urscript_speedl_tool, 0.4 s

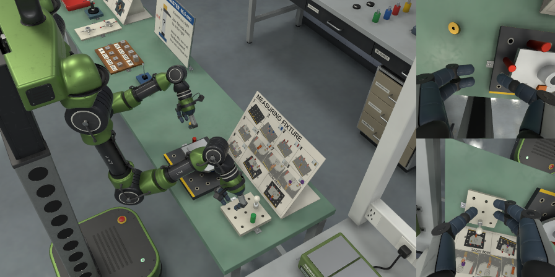R 82 1216 853, 0 100 0, -78 0 62, 28, tips 0 -23 146, 12 22 146, -12 22 147. L -86 1260 1287, 0 100 0, 52 0 -85, 35, tips 0 26 129, 12 -26 131, -12 -25 131. Base. Camera 1367, 0 72 69, 100 0 0

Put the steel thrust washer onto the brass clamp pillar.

speedl(in_tool([0.000, 0.000, 0.000, 0.00, 0.00, 0.00]), a=5) # right
rq_move(198) # right
set_thumb([0.000, 0.000, 0.000]) # right
set_index([0.000, 0.000, 0.000]) # right
set_middle([0.000, 0.000, 0.000]) # right
speedl(in_tool([0.081, -0.145, 0.023, 0.00, 0.00, 0.00]), a=5) # left
rq_move(199) # left
set_thumb([0.000, -0.009, 0.001]) # left
set_index([0.000, 0.010, 0.001]) # left
set_middle([0.000, 0.007, 0.001]) # left
set_base([0.000, 0.000, 0.000])
